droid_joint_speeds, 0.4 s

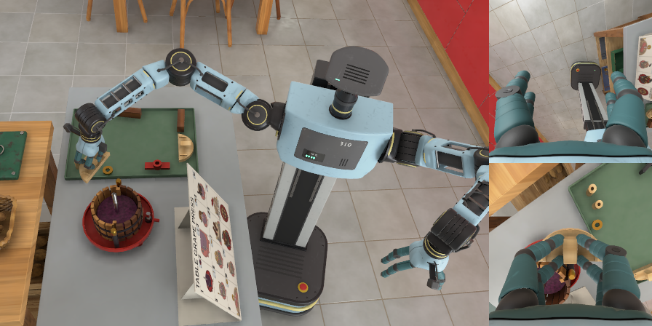R joints 47 114 -67 77 -79 73 -22, 231 -734 197, -3 -17 -98, -98 20 0, 15, tips 19 -16 130, 19 15 131, -19 15 130, -19 -16 131. L joints 141 37 -123 81 127 -98 125, 489 227 413, 0 0 -100, 0 -100 0, 112, tips 19 66 131, 19 -66 131, -19 -66 131, -19 66 131. Torso joints 736. Base. Camera 1073 -200 1453, -61 -3 -79, -19 97 11

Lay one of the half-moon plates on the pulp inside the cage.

[-0.09, -0.33, 0.45, 0.16, -0.25, 0.17, -0.27, 1.00, 0.000, 0.000, 0.000, 0.000, 0.000, 0.000, 0.000, 0.000, 0.000, 0.000, 0.000, 0.000, 0.00, 0.00, 0.00, 0.00, 0.00, 0.00, 0.00, 0.00, 0.000, 0.000, 0.000, 0.000, 0.000, 0.000, 0.000, 0.000, 0.000, 0.000, 0.000, 0.000, 0.000, 0.000, 0.000, 0.000]
